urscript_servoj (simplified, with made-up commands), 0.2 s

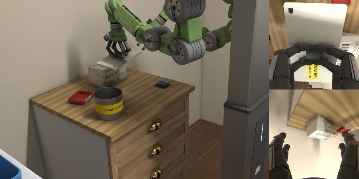R joints 5 -13 60 76 67 -111 -89, 589 -110 1086, 48 48 -73, -66 75 6, 126, tips 18 -80 144, 18 79 144, -18 79 144, -18 -79 144. L joints -8 -5 88 33 65 -152 -104, 528 127 1082, 1 -2 -100, 100 6 1, 12, tips 18 13 128, 18 -16 130, -18 -8 126, -18 4 125. Torso joints 805. Base. Camera -632 1231 1628, 63 -65 -41, -74 -67 -6
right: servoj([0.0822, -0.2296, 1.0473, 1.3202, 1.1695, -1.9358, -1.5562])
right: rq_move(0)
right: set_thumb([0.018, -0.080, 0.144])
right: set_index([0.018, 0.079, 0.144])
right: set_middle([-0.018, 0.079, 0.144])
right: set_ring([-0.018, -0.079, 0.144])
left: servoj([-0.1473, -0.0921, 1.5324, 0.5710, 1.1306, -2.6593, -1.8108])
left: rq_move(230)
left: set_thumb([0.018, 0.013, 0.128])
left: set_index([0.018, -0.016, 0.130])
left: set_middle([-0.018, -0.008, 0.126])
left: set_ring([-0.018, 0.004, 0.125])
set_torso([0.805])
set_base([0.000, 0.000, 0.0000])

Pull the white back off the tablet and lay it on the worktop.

right: servoj([0.1085, -0.1900, 0.9569, 1.2710, 1.2453, -1.8504, -1.7057])
right: set_index([0.018, 0.080, 0.143])
right: set_middle([-0.018, 0.080, 0.143])
left: servoj([-0.0743, -0.1141, 1.5683, 0.5537, 1.2300, -2.6502, -1.8551])
left: rq_move(255)
left: set_thumb([0.018, -0.010, 0.110])
left: set_index([0.018, 0.019, 0.095])
left: set_middle([-0.018, 0.017, 0.107])
left: set_ring([-0.018, -0.019, 0.108])
